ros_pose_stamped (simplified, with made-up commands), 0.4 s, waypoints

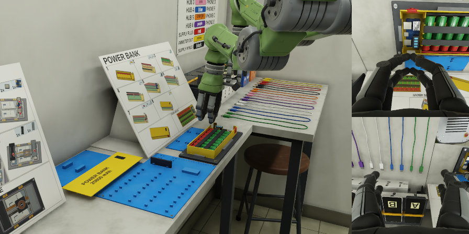R 328 -514 144, 0 0 -100, 0 100 0, 126, tips 18 -74 147, 18 74 147, -18 74 147, -18 -75 146. L 380 -283 49, 10 0 -99, 11 99 1, 0, tips 19 6 147, 18 -7 147, -18 -7 147, -18 6 147. Base. Camera 127 829 420, 29 -90 -31, -95 -32 3
right_pose: {position: {x: 0.3276, y: -0.5142, z: 0.1439}, orientation: {x: -0.002, y: -1.000, z: 0.001, w: 0.000}}
right_gripper: {position: 0.1261}
right_thumb: {thumb_x: 0.0184, thumb_y: -0.0741, thumb_z: 0.1466}
right_index: {index_x: 0.0184, index_y: 0.0738, index_z: 0.1467}
right_middle: {middle_x: -0.0184, middle_y: 0.0738, middle_z: 0.1467}
right_ring: {ring_x: -0.0184, ring_y: -0.0747, ring_z: 0.1462}
left_pose: {position: {x: 0.3800, y: -0.2829, z: 0.0488}, orientation: {x: 0.056, y: 0.997, z: 0.001, w: 0.051}}
left_gripper: {position: 0.0000}
left_thumb: {thumb_x: 0.0186, thumb_y: 0.0058, thumb_z: 0.1471}
left_index: {index_x: 0.0184, index_y: -0.0072, index_z: 0.1470}
left_middle: {middle_x: -0.0184, middle_y: -0.0072, middle_z: 0.1469}
left_ring: {ring_x: -0.0184, ring_y: 0.0059, ring_z: 0.1472}
base: {forward: 0.0000, left: 0.0000, turn_left: 0.000}

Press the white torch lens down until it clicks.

right_pose: {position: {x: 0.3276, y: -0.5141, z: 0.1440}, orientation: {x: -0.002, y: -1.000, z: 0.002, w: 0.000}}
right_thumb: {thumb_x: 0.0184, thumb_y: -0.0738, thumb_z: 0.1467}
right_index: {index_x: 0.0184, index_y: 0.0736, index_z: 0.1467}
right_middle: {middle_x: -0.0184, middle_y: 0.0736, middle_z: 0.1467}
right_ring: {ring_x: -0.0184, ring_y: -0.0743, ring_z: 0.1463}
left_pose: {position: {x: 0.3791, y: -0.2810, z: 0.0378}, orientation: {x: 0.052, y: 0.997, z: 0.000, w: 0.055}}
left_thumb: {thumb_x: 0.0186, thumb_y: -0.0026, thumb_z: 0.1433}
left_index: {index_x: 0.0184, index_y: 0.0035, index_z: 0.1422}
left_middle: {middle_x: -0.0184, middle_y: 0.0036, middle_z: 0.1423}
left_ring: {ring_x: -0.0184, ring_y: -0.0063, ring_z: 0.1414}
base: {forward: -0.0001, left: 0.0000, turn_left: 0.000}
